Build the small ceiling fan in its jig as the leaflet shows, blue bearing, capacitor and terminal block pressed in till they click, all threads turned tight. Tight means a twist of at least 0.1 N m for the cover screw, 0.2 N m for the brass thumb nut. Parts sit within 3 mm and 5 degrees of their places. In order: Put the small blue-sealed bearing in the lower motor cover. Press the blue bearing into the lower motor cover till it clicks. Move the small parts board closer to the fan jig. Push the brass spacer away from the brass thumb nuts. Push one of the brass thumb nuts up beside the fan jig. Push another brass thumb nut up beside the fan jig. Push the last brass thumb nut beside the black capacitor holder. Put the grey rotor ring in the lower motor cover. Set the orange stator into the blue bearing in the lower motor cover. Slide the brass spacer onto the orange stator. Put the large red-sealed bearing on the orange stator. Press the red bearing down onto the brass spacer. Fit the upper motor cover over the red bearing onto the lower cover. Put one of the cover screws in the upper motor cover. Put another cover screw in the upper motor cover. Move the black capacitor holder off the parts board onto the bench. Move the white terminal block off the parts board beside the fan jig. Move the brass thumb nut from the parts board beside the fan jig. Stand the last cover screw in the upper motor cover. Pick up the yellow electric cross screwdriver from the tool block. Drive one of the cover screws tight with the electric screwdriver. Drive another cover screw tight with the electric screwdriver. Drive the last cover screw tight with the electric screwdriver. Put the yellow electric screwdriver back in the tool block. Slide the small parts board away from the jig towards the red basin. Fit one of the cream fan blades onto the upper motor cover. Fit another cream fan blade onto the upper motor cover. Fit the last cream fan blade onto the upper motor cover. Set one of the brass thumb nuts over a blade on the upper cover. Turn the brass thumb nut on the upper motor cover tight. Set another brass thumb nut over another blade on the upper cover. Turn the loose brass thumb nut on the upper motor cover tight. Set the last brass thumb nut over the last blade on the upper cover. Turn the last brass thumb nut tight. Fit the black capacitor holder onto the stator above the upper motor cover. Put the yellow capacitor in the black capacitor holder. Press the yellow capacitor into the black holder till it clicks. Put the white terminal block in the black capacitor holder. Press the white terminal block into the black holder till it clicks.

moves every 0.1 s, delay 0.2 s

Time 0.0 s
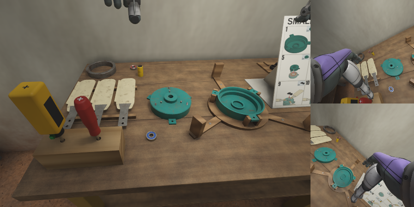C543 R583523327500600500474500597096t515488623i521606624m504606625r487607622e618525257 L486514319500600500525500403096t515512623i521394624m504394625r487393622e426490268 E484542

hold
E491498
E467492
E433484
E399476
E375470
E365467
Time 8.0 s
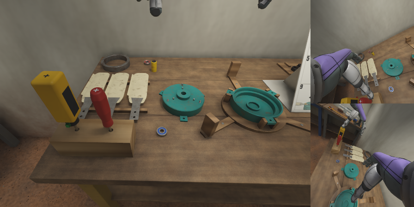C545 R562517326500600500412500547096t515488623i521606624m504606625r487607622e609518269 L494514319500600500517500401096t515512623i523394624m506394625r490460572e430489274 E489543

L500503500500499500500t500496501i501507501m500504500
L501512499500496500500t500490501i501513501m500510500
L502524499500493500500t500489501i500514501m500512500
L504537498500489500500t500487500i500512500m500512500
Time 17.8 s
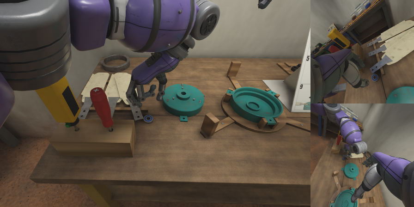C545 R562517326500600500412500547096t515488623i521606624m504606625r487607622e609518269 L493573326502600492597500524043t515482624i523424625m506424625r490459566e463515287 E489543

L505512498493518497500e496511503
L505511498493517497500e497511502
L505512498493517497500e498512503
L505511499494517497500e497510502
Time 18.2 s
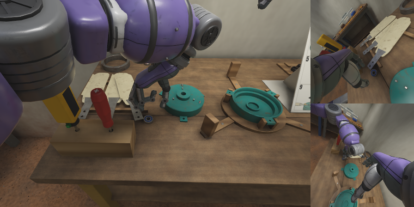C545 R562517326500600500412500547096t515488623i521606624m504606625r487607622e609518269 L495578326503598482600497499044t515483624i523424625m506424625r490459566e462519288 E489543

L504513498494516498500e498511502
L504513498495513498500e498513502
L503517499497508499500e498515501
L501519500499504499500
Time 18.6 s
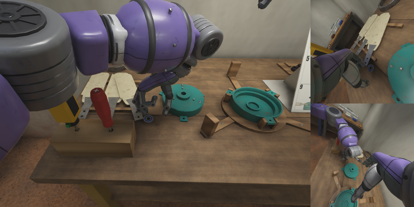C545 R562517326500600500412500547096t515488623i521606624m504606625r487607622e609518269 L497583324501596472597492476044t515483624i523424625m506424625r490459566e461524289 E489543

L500517500
L500512500
L504506498
L510504496
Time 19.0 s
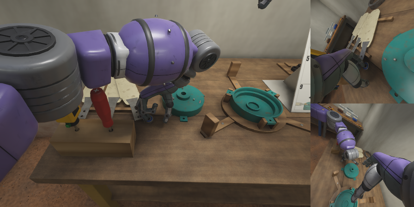C545 R562517326500600500412500547096t515488623i521606624m504606625r487607622e609518269 L497590324500595469594490468044t515483624i523424625m506424625r490459566e460529289 E489543

L514504494i501500501
L517504492
L518505492i501505500
L517505492i501508500
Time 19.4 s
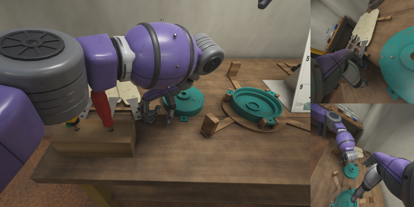C545 R562517326500600500412500547096t515488623i521606624m504606625r487607622e609518269 L500590323499595470594491468046t515483624i523419625m506424625r490459566e463530289 E489543

L516504493i502510500
L514503494i501511500
L509498496500500498500i501511499
L502493498502500498500i500509499
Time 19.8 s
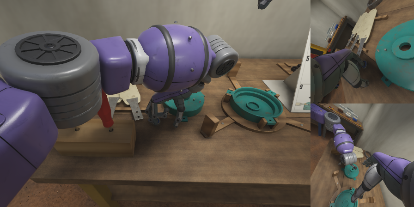C545 R562517326500600500412500547096t515488623i521606624m504606625r487607622e609518269 L506590321498595470594492468047t515483624i523418626m506424625r490459566e468531288 E489543

L495490502507500499500i500502499
L491492504512500499500i500496500e482487503
L489495504515501500500
L488496504516501500500i499496500
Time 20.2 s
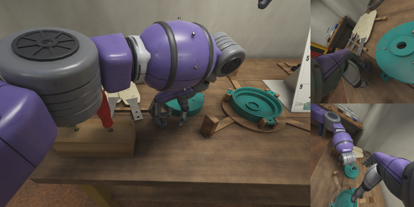C545 R562517326500600500412500547096t515488623i521606624m504606625r487607622e609518269 L507588320500597474594492468042t515483624i524429625m506424625r490459566e466529288 E489543

L489497504514500500500i499498500e481499502
L492498504510500500500e487506502
L496499502505500500500
hold
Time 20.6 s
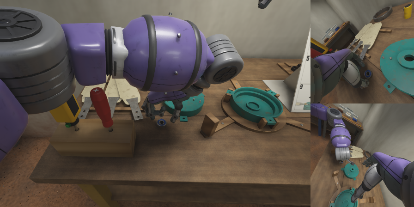C545 R562517326500600500412500547096t515488623i521606624m504606625r487607622e609518269 L502586323500600496594498466044t515483624i524424625m506424625r490459566e458525289 E489543

hold
hold
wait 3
L501507500
L502514501
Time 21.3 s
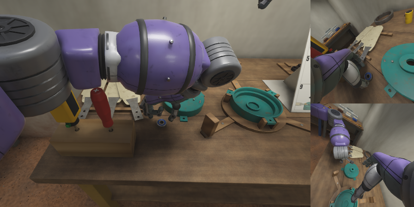C545 R562517326500600500412500547096t515488623i521606624m504606625r487607622e609518269 L501586323500600500594500466044t515483624i523424625m506424625r490459566e456527290 E489543

L502518501e504515501
L502516500e503518501
L501512500e500514500
L500510500e500509500
